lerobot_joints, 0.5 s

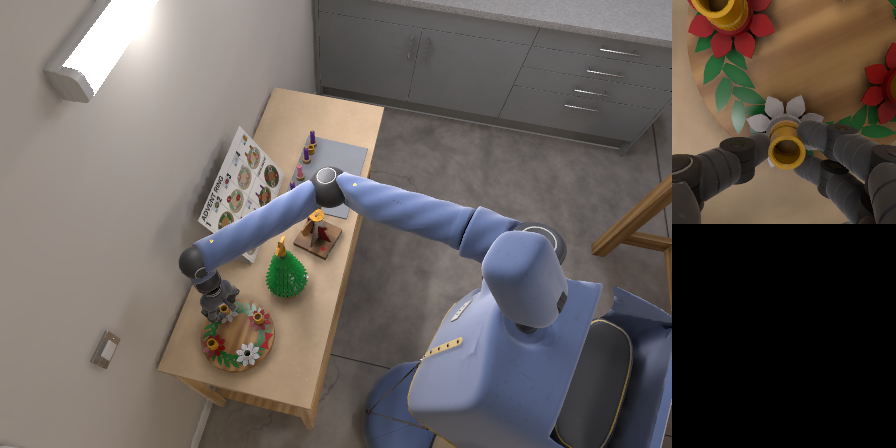R joints 81 0 -93 67 -84 -8 75, 819 181 75, 0 -1 -100, 16 99 0, 18, tips 0 -21 176, 15 20 177, -15 19 177. Torso joints 820. Base. Camera 244 424 1576, 25 -42 -87, -85 -52 1
{"j1.pos": 81.2, "j2.pos": -0.1, "j3.pos": -92.9, "j4.pos": 66.5, "j5.pos": -83.9, "j6.pos": -7.6, "j7.pos": 75.4, "grip.pos": 12, "thumb_x.pos": 0.0, "thumb_y.pos": -21.2, "thumb_z.pos": 176.3, "index_x.pos": 15.2, "index_y.pos": 19.6, "index_z.pos": 177.1, "middle_x.pos": -15.2, "middle_y.pos": 18.6, "middle_z.pos": 177.4, "t1.pos": 819.5, "forward.pos": 0.0, "left.pos": 0.0, "turn_left.pos": 0.0}

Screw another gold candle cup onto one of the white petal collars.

{"j1.pos": 81.0, "j2.pos": 0.0, "j3.pos": -92.8, "j4.pos": 67.0, "j5.pos": -83.9, "j6.pos": -7.9, "j7.pos": 131.5, "grip.pos": 2, "thumb_x.pos": 0.0, "thumb_y.pos": -12.7, "thumb_z.pos": 173.2, "index_x.pos": 15.2, "index_y.pos": 14.4, "index_z.pos": 175.5, "middle_x.pos": -15.2, "middle_y.pos": 13.3, "middle_z.pos": 175.7, "t1.pos": 818.8, "forward.pos": 0.0, "left.pos": 0.0, "turn_left.pos": 0.0}
